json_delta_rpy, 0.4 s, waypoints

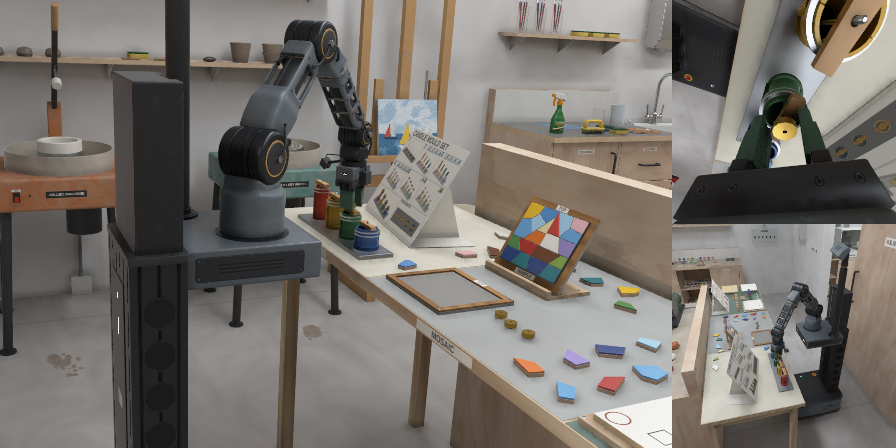R 434 272 958, 1 0 -100, 83 56 0, 34. Base. Camera -442 -1441 1426, 42 87 -27, 90 -42 5

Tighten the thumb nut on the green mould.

{"arm": {"position": {"x": -0.1, "y": -0.4, "z": -0.2}, "rotation": {"roll": -0.1, "pitch": 0.1, "yaw": 50.2}, "grip": 0.01}, "base": {"forward": -0.1, "left": 0.0, "turn_left": 0.0}}
